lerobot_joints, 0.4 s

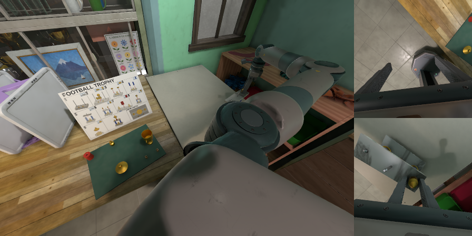R joints 94 116 -100 65 -89 84 -61, 100 -921 196, 0 0 -100, 17 -99 0, 37. L joints 108 72 -84 130 -70 104 -97, 410 364 396, 0 0 -100, 37 -93 0, 128. Torso joints 855. Base. Head -55 50. Camera 96 -65 717, 37 -53 -76, -82 -57 0
{"right_j1.pos": 94.5, "right_j2.pos": 115.7, "right_j3.pos": -100.1, "right_j4.pos": 64.6, "right_j5.pos": -89.3, "right_j6.pos": 83.7, "right_j7.pos": -60.5, "right_grip.pos": 29, "left_j1.pos": 107.5, "left_j2.pos": 71.7, "left_j3.pos": -83.5, "left_j4.pos": 130.4, "left_j5.pos": -70.3, "left_j6.pos": 103.7, "left_j7.pos": -96.7, "left_grip.pos": 100, "t1.pos": 854.6, "forward.pos": 0.0, "left.pos": 0.0, "turn_left.pos": 0.0, "pan.pos": -55.1, "tilt.pos": 49.7}

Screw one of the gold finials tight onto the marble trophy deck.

{"right_j1.pos": 93.5, "right_j2.pos": 115.7, "right_j3.pos": -99.1, "right_j4.pos": 64.7, "right_j5.pos": -88.9, "right_j6.pos": 83.9, "right_j7.pos": -119.7, "right_grip.pos": 29, "left_j1.pos": 108.0, "left_j2.pos": 71.5, "left_j3.pos": -83.2, "left_j4.pos": 130.1, "left_j5.pos": -69.7, "left_j6.pos": 104.2, "left_j7.pos": -96.6, "left_grip.pos": 100, "t1.pos": 849.3, "forward.pos": 0.0, "left.pos": 0.1, "turn_left.pos": 0.0, "pan.pos": -55.0, "tilt.pos": 49.7}
